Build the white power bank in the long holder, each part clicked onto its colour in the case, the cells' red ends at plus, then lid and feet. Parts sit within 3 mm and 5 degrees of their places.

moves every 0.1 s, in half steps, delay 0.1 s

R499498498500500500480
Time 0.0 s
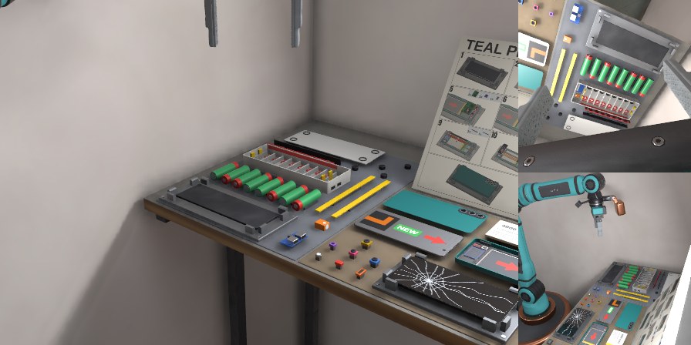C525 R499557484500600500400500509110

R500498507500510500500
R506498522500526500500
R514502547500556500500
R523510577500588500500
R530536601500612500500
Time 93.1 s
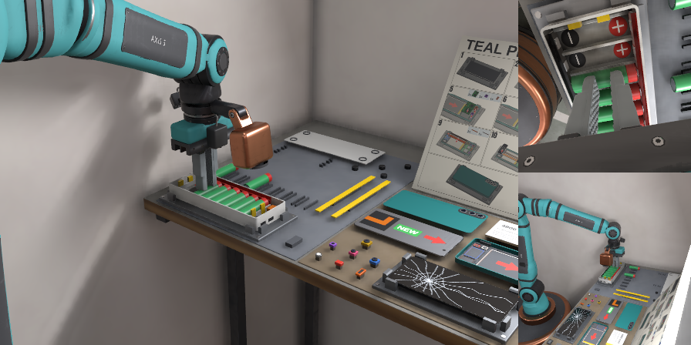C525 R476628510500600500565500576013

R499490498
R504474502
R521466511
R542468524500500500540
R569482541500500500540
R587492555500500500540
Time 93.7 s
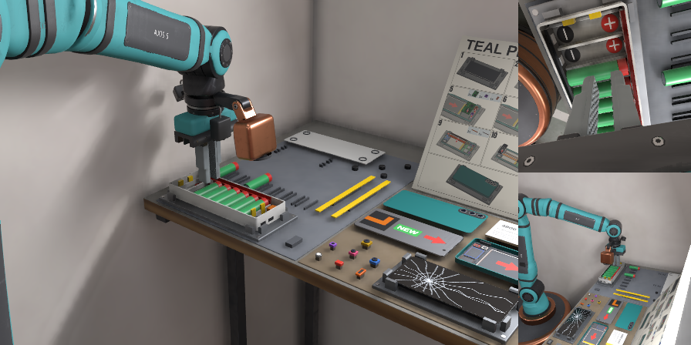C525 R480624512500600500565500576034

R596496559500500500531
R592498557
R571504544
R545510529
R522510513
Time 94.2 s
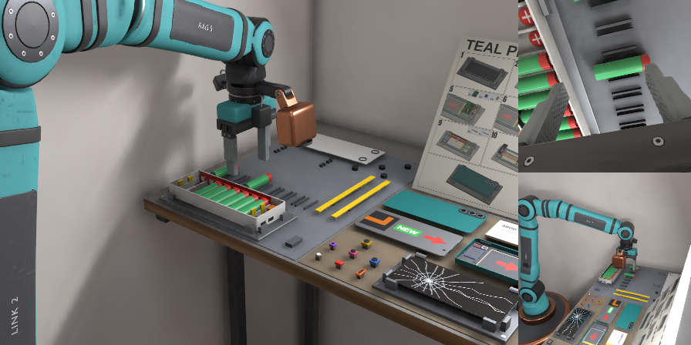C525 R496623523500600500565501576076

hold
hold
hold
R497516499
R497532499
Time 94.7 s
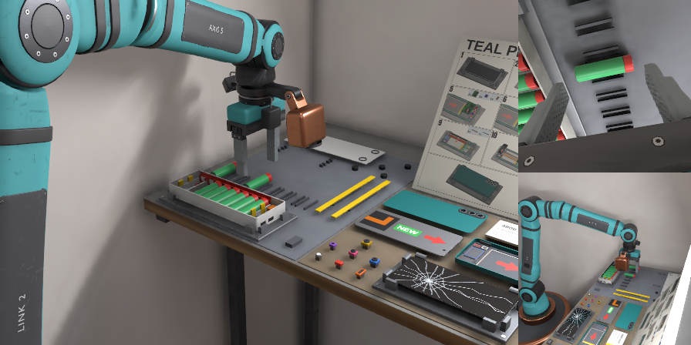C525 R499625524500600500565500576076

R497540499
R499534498
hold
hold
hold
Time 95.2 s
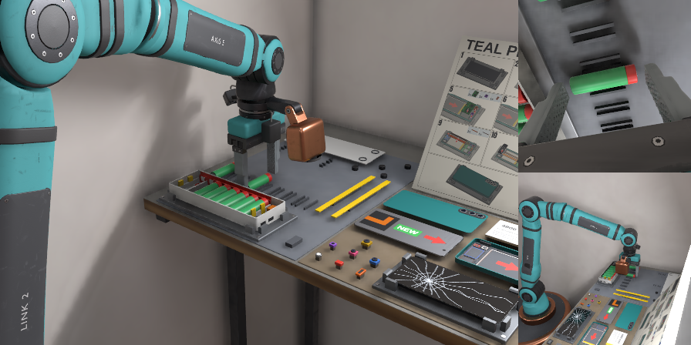C525 R499632524500600500565500576076

R497496499500500500479
hold
hold
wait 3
R496476498
R490454494503500501500
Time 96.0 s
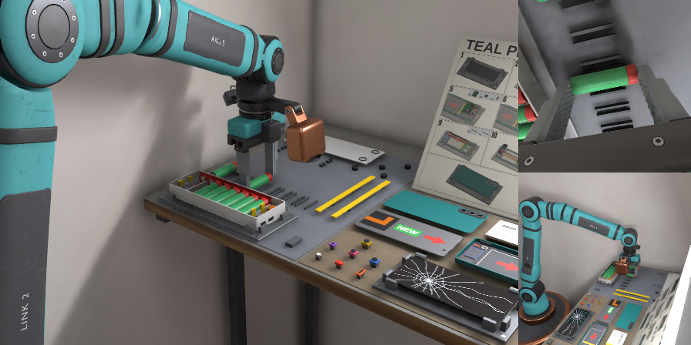C525 R499632524500600500565500576064

R471426487504500502500
R450414479506500506500
R422428467507500508500
R404454460509500511500
R392486455510500513500
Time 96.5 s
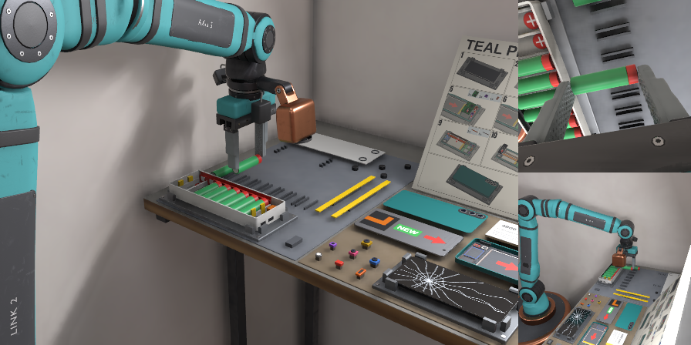C525 R493620522498600502565500576064

R394508456510500513500
R413522463509500511500
R437528472
R463522485
R483512491501500502500
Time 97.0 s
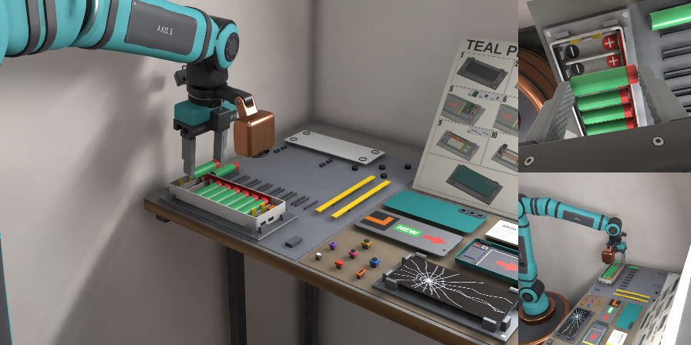C525 R474621514490599509566500576064

hold
hold
hold
R499506498
R499516498
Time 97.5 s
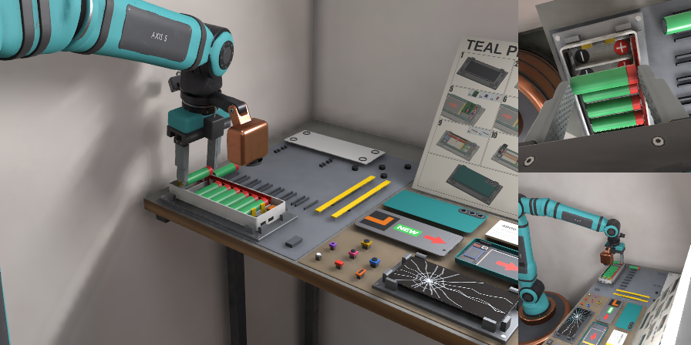C525 R472622513490599509566500576064

R499520498
R500518500
hold
R499504498500500500510
R499498498500500500506
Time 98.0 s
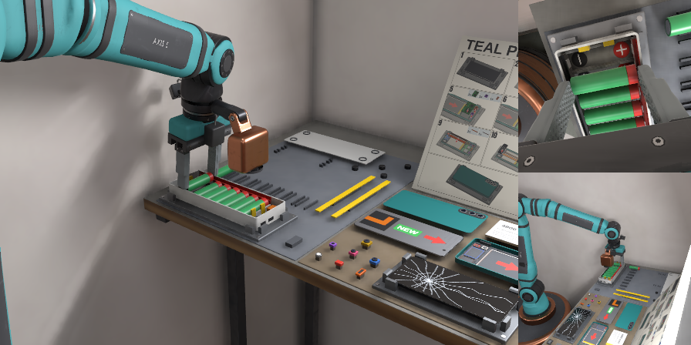C525 R472626513490599509566500576073

hold
hold
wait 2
R499490498
R499482498
hold
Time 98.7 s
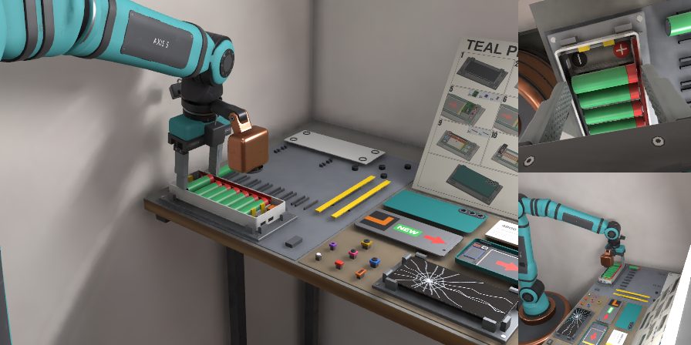C525 R472626513489599509566500576070

hold
hold
R499498498500500500460
R499498498500500500460
R499498498500500500460
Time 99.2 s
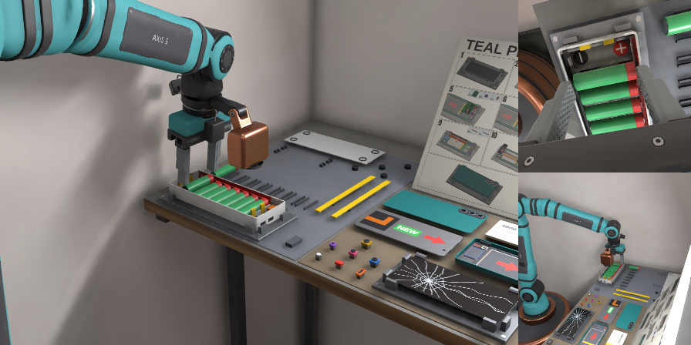C525 R472624513489599509565500576051

R499498498502500499473
hold
hold
R498500497500500500500
R499508498
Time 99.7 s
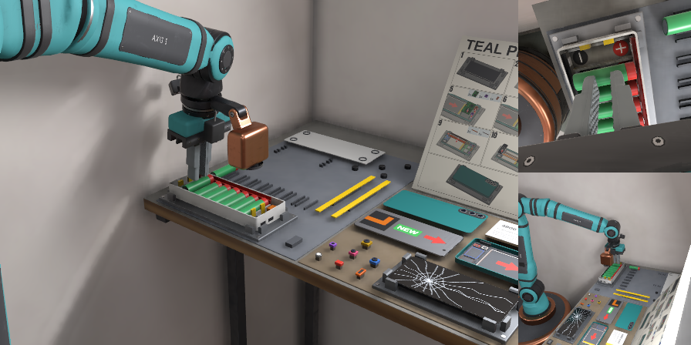C525 R472624513490599510565499576014

R499516498
R499520498
R499520498
R499516498
R499516498
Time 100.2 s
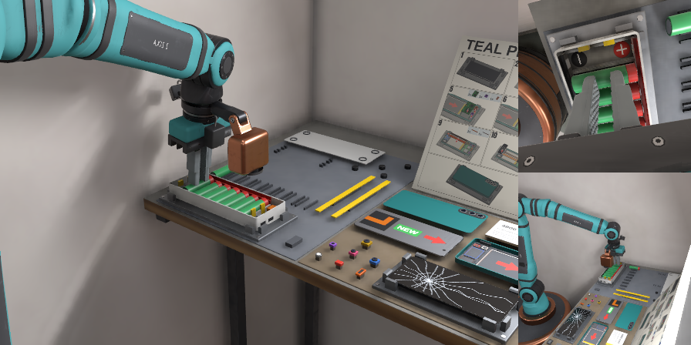C525 R472627513490599510566500576014

hold
R499508498
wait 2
R498488501
R500470504500500500500
R508462521504500502500
R517464541507500508540
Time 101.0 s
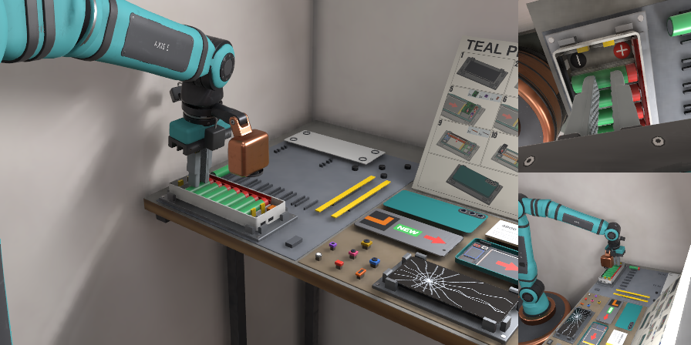C525 R472627514489599509565500576014

R530478570513500513540
R543490595516500519540
R547496607518500519535
R544500602516500519500
R534508577513500513500
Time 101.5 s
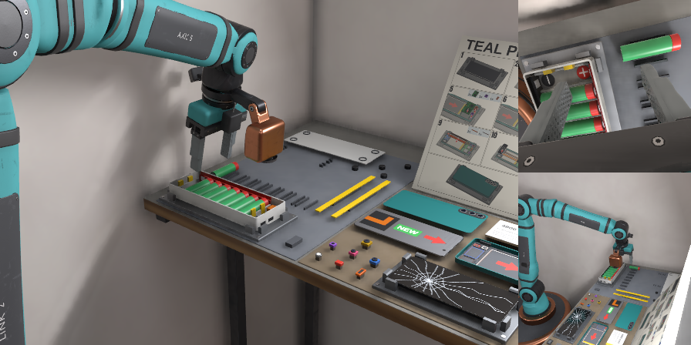C525 R478622528481597517565500576076

R520514549510500508500
R509514523
R502506508504502502500
hold
hold
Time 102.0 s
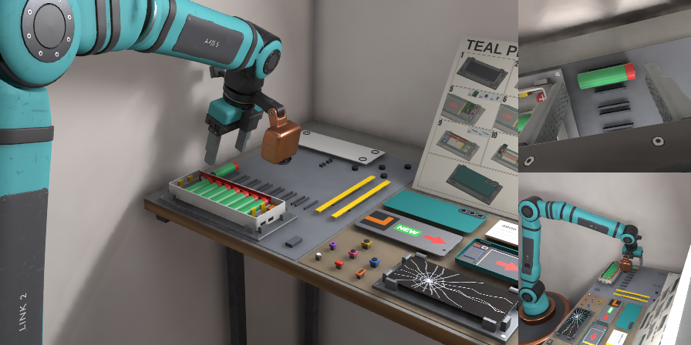C525 R483625538474594522565500576076

hold
hold
R498516497
R498534497
R498542497
R497534499
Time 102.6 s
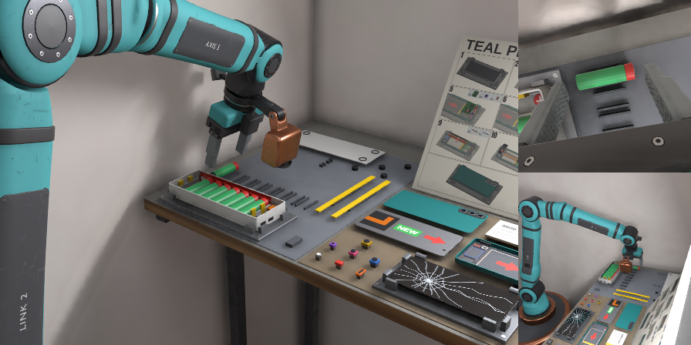C525 R483628538474594523566500575076

R497516499
hold
hold
R498496497500498500479
hold
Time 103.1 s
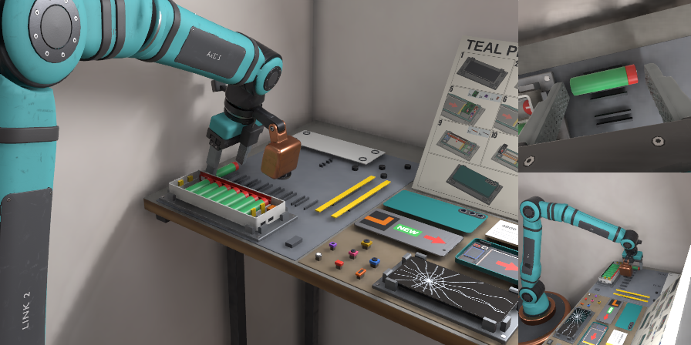C525 R483632538474594523566500575076

hold
hold
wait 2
R498474497
R496450493
R484420477
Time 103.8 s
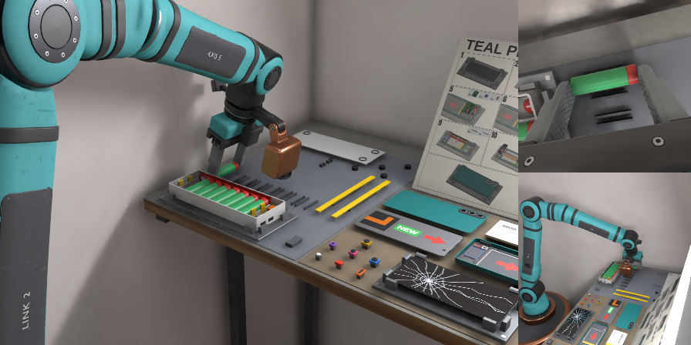C525 R483630538474594522565500576064

R468410458
R449428430
R435454411
R434486405
R439506413
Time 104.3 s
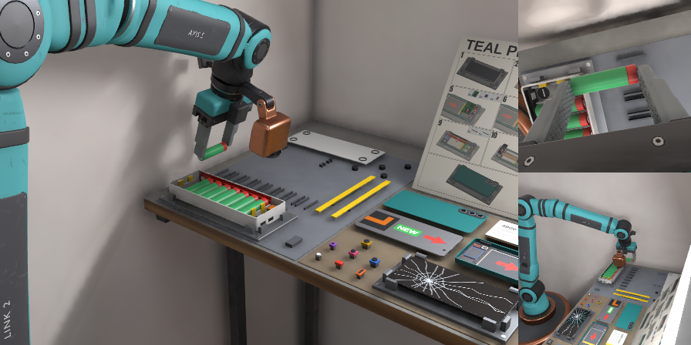C525 R476617529474594523565500576064

R455522436
R472532461
R486526480
hold
hold
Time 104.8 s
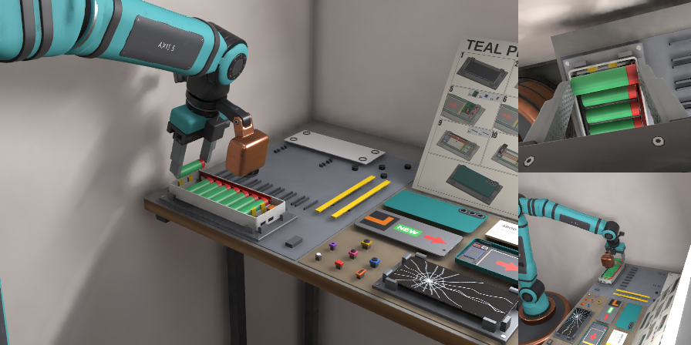C525 R468621517474594523565500576064

hold
hold
R500508500
R500516500
R499520498
R499516498
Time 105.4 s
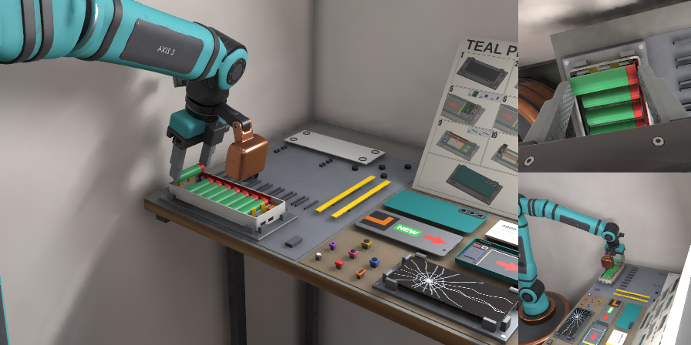C525 R468623517474594523565500576064

hold
R499504498500500500510
R499500498500500500506
hold
hold
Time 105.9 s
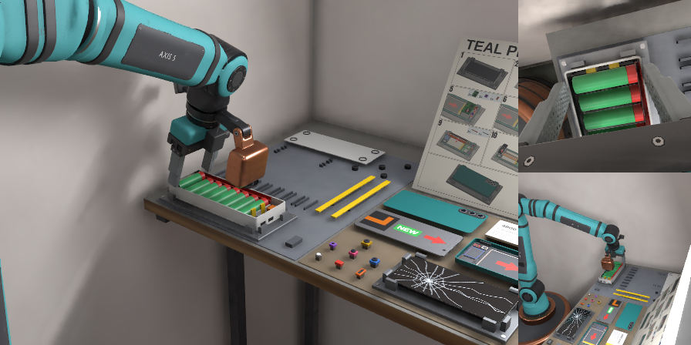C525 R468626517474594523565500576070

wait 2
R499490498
R499482498
hold
R501490497
hold
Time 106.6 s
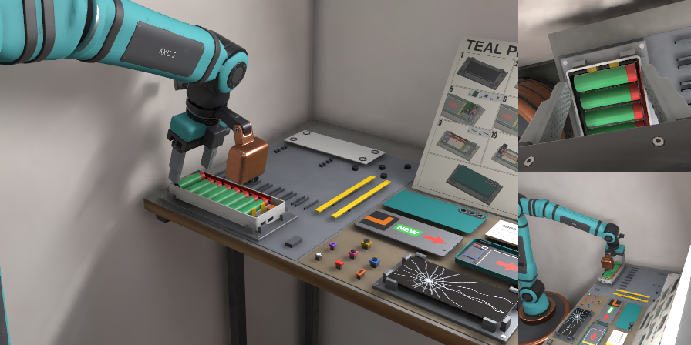C525 R468624517474594522565500576070

R501498497500500500460
R499498498500500500460
R499496498500500500460
R497496499500500500465
hold
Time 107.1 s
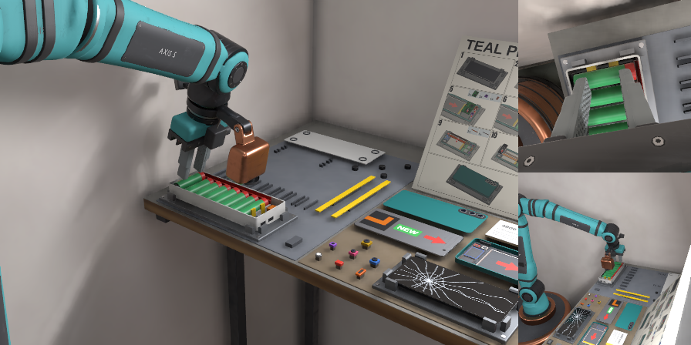C525 R468624517474594522565500576030

hold
R499500498
R499510498
R499520498
R499524498
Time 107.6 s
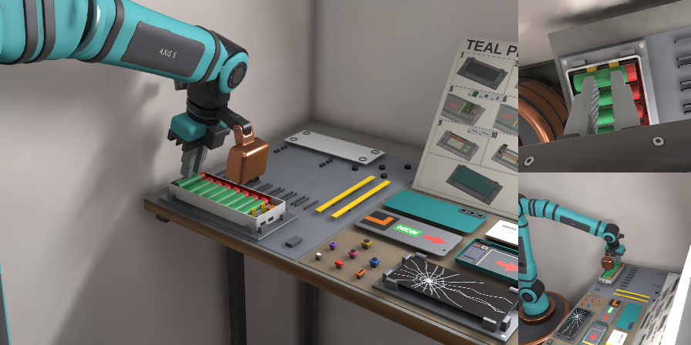C525 R468624517474594522565500576014

R499522498
R499516498
R497516499
R496512500
hold
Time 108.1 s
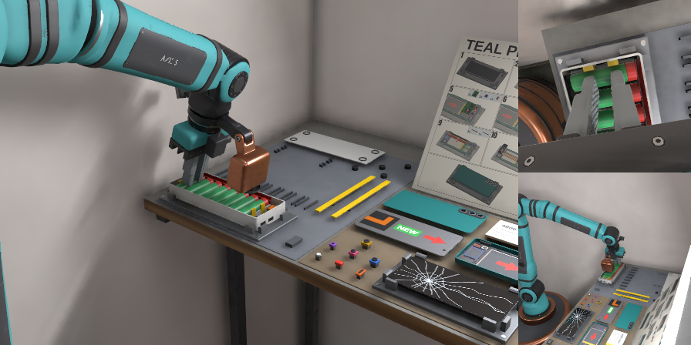C525 R469628516474594522565500576014

hold
R496486500
R498466501501498497500
R516460500501488495500
R541464494503474489516
R578480493503454482500
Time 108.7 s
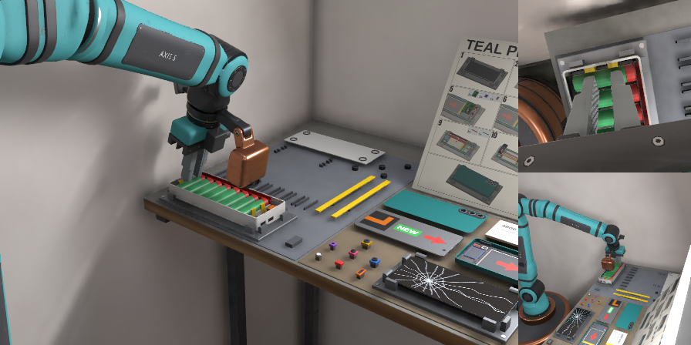C525 R468625517475594522564499577014

R607490492506436475500
R628496491507424473500
R636496489506418471500
R637498488501416471500
R637498488500414472500
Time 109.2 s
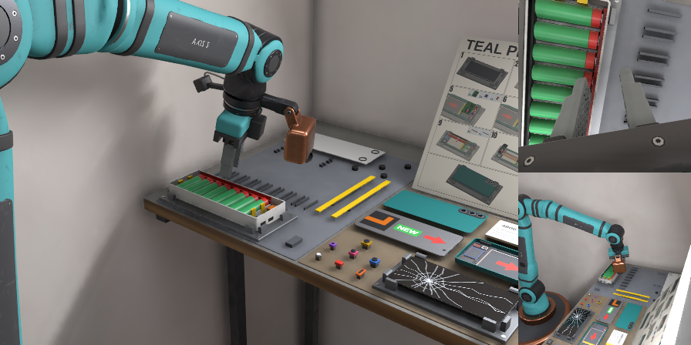C525 R489622516481597516526489596030

R638498490498414473500
R640496489497414476500
R640496489496414477500
R637498488495414480500
R629502490493418481500
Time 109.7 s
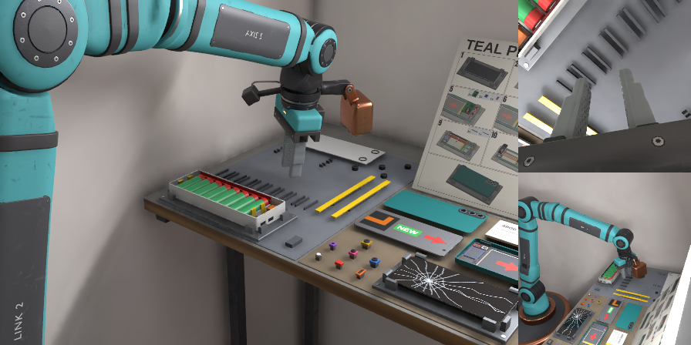C525 R520622513492600506460491591030

R613506491492426484500
R583516495495446487500
R551524495496466493500
R523522496
R508514498
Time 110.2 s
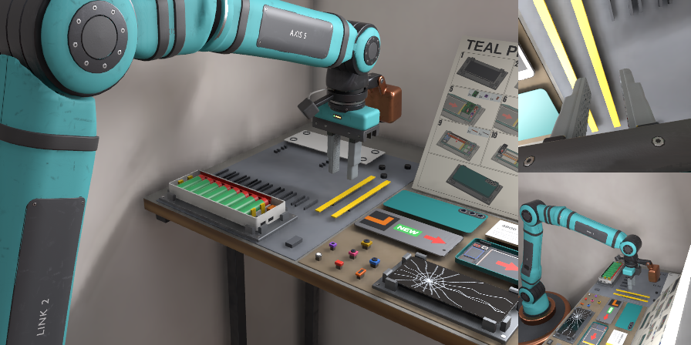C525 R539625512500600500425499566030

hold
hold
hold
R497514499500500500488
R497532499
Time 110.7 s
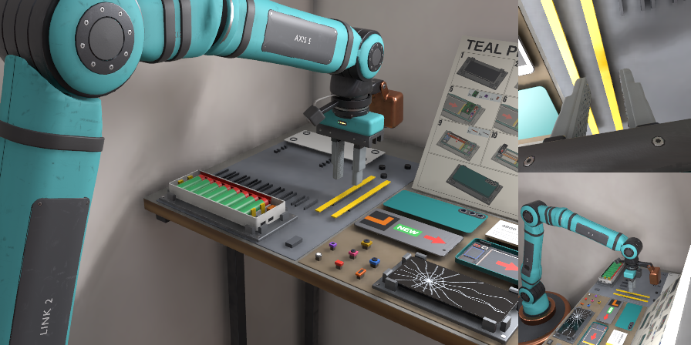C525 R540627512500600500424500566029

R497540499
R499532498
R499516498
R498504497
hold
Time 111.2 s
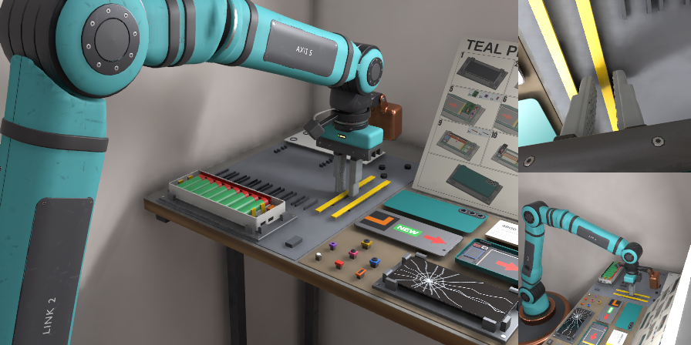C525 R540633512500600500424500566018

R497496499502500499482
hold
hold
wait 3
R493472497500504500500
R486446497500510500500
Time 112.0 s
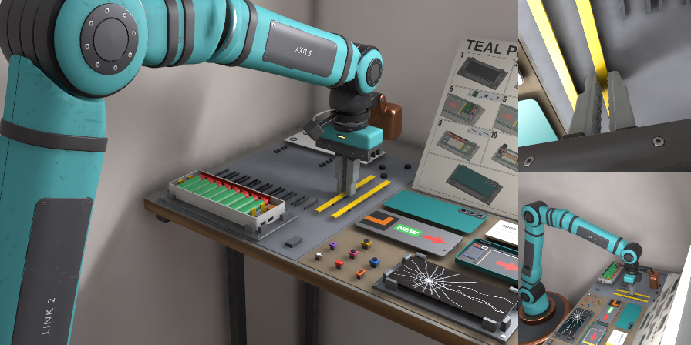C525 R540633512500600501424500565009

R459422494500532500500
R427418490500556500500
R393438489500584500500
R372464485500602500500
R360486484500612500500
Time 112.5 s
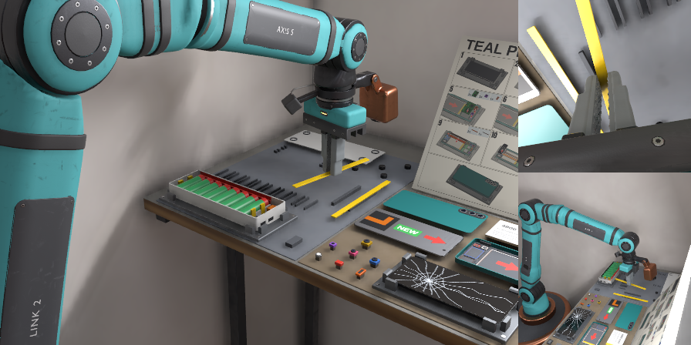C525 R530621511500600501444500583009

R355494484500616500500
R354496482498616501500
R355498484499616503500
R364502486499610503500
R376506488501600502500
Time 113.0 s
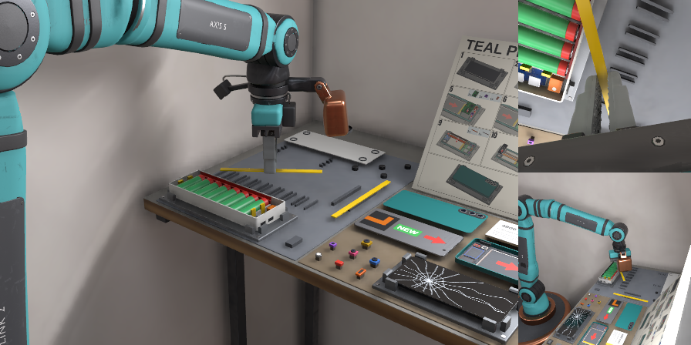C525 R499620508501600500528500596009

R408518490500574500500
R442528493500548500500
R472524496
hold
hold
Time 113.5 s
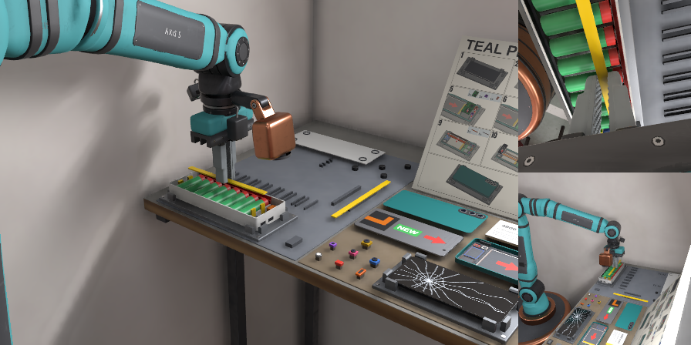C525 R485624507501600500565499576009

R499498498
hold
hold
hold
hold
R501498497
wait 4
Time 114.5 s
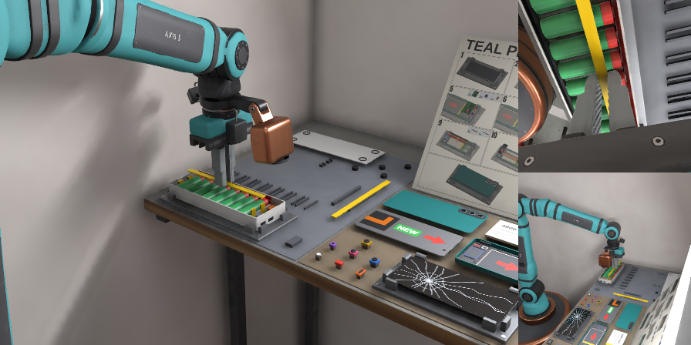C525 R484624506500600500565500576009

R499506498
R499514498
R499516498
R499514498
R499510498
R499508498
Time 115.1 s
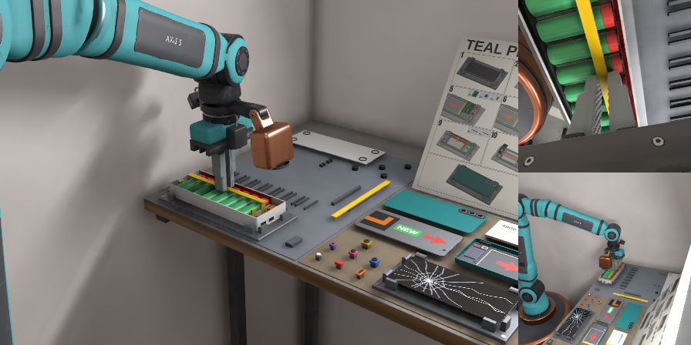C525 R484627506500600500565500576009

R499510498
R499514498
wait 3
R501504497
R501498497
R501496497
R501496497500500500510
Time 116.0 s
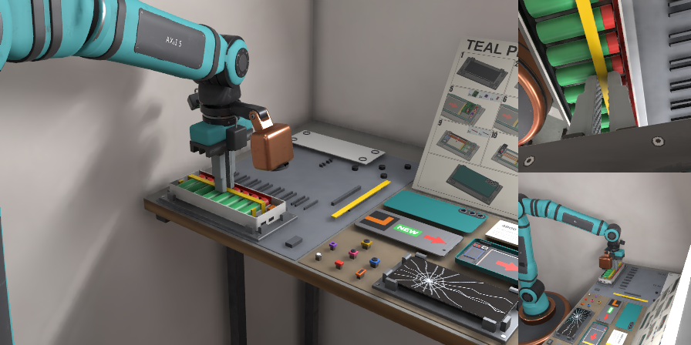C525 R484627507500600500565500576009

R501496497500500500506
hold
hold
R499494498
R511482498500490500500
R530470499500478500500
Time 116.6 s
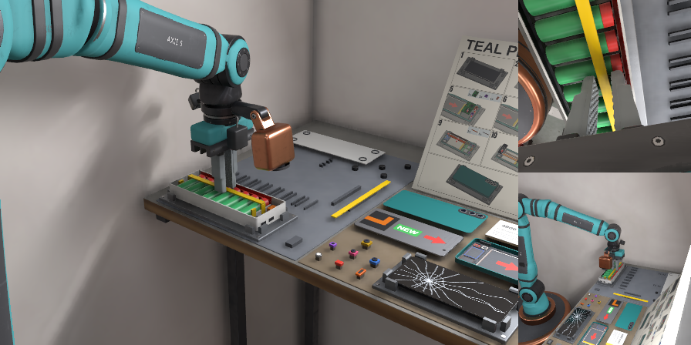C525 R485627506500600500565500576015

R564472499500452500500
R599482499500428500515
R626492500500408500500
R639496499500398500500
R643498498502394499500
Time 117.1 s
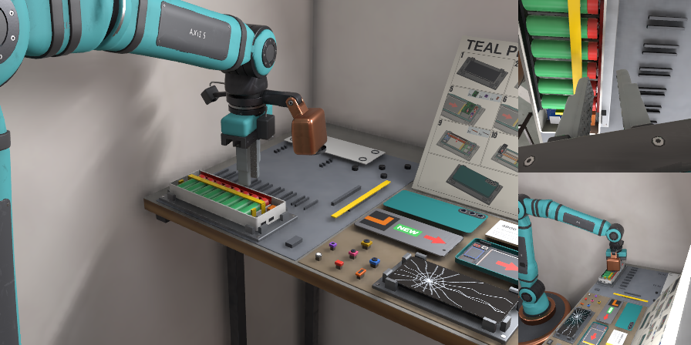C525 R501623507499600500529500596030

R645498497502394499500
R646498499501394497500
R643498498501394497500
R636498498501398497500
R625502498502408499500
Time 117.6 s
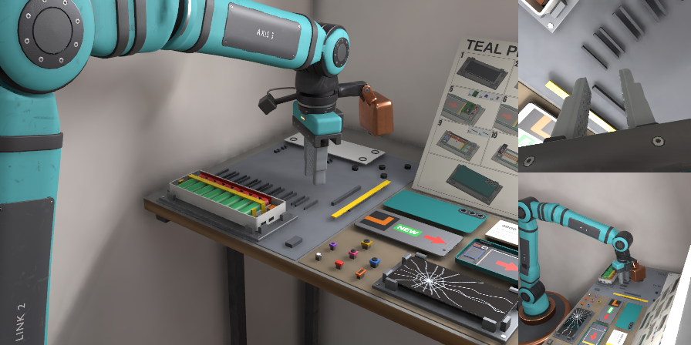C525 R530623507500600500456500590030

R594512497502430499500
R560522499499456498500
R527518498499478498500
hold
hold
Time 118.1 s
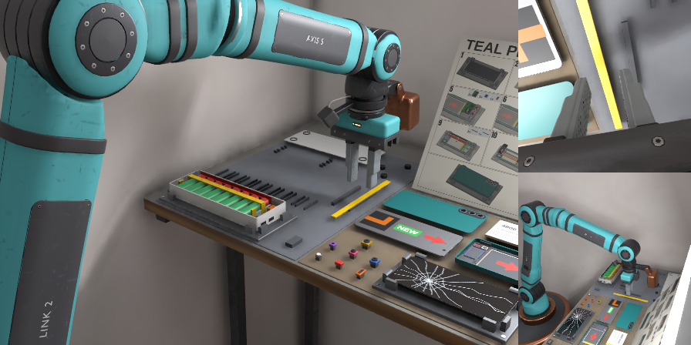C525 R546627507500600500425500566030

R499498498
hold
hold
R499516498502500499488
R499532498
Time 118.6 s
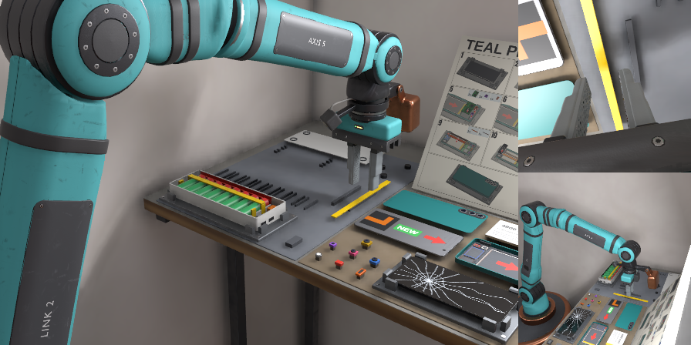C525 R546627507500600500425500566030

R499540498
R497532499
R497516499
hold
hold
